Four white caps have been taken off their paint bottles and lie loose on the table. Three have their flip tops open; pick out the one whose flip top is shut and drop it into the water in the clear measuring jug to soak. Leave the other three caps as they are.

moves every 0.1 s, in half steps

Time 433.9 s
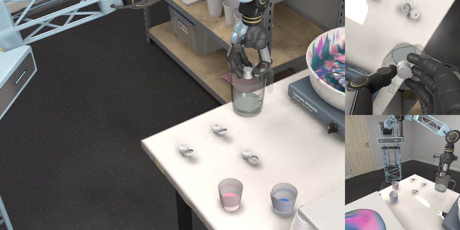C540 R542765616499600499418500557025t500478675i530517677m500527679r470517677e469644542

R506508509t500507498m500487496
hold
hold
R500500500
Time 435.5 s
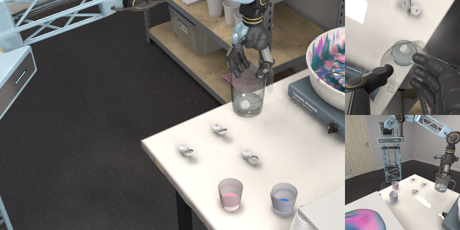C540 R543766617500600500418500557042t500468676i530529678m500533678r470529678e469646544

Rt500499500i500502500r500502500
R500492500t500496500i500505500m500501499r500505500
R498482498t500492500i500508500m500506499r500508500
R496460497t500489500i500511500m500509500r500511500
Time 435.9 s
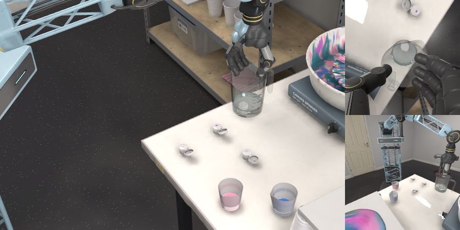C540 R543764617500600500418500557048t500464676i530534678m500535678r470534678e469645543

R493438497t500488500i500511500m500511500r500512500
R485418493t500488500i500512500m500511500r500512500
R472410485t500488500i500512500m500512500r500512500
R465416479t500487500i500512500m500512500r500512500
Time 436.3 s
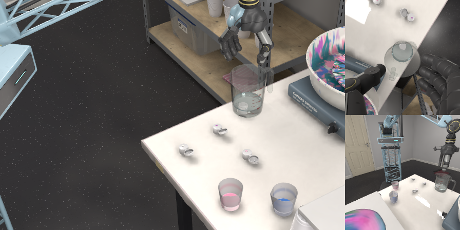C540 R539747615501600500418501557075t500451676i530548678m500549678r470549678e467631539

R463432479t500487500i500512500m500512500r500512500
R470454484t500487500i500512500m500512500r500511500
R480472488t500487500i500512500m500512500r500511500e494472477
R487486492t500487500i500512500m500512500r500511500e499488484
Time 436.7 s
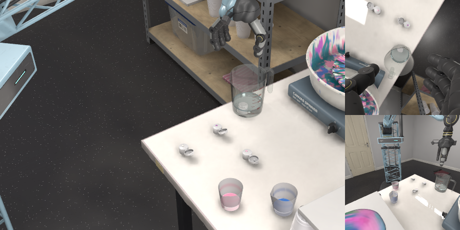C540 R533739612501600500418501557104t500436676i530563678m500563678r470562678e464619534

Rt500488500i500511500m500511500r500512500
Rt500487500i500511500m500511500r500512500
Rt500488500i500511500m500511500r500512500
Rt500488500i500511500m500511500r500511500
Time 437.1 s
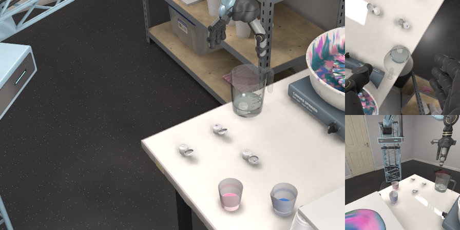C540 R533738612500600500418500557132t500422676i530577678m500577678r470577678e464619533

Rt500487500i500511500m500509500r500509500
R500500500t500489500i500510500m500511500r500506501
Rt500494501m500508500r500508500
Ri500505500m500505500
